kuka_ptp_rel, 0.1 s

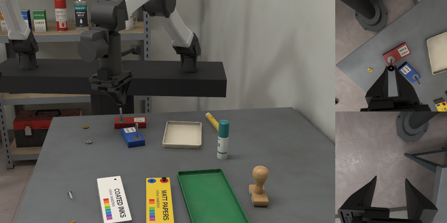R joints -1 28 92 61 89 3, 399 -304 879, -1 1 -100, 7 100 1, 75. L joints 25 50 54 76 90 7, 447 113 882, 0 0 -100, 31 95 0, 18. Camera 1525 306 1282, -93 -5 -37, -6 100 0

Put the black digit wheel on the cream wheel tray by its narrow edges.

L: PTP_REL {A1 -0.28, A2 -0.12, A3 0.11, A4 0.01, A5 0.00, A6 0.00}
L: GRIP(16.2)
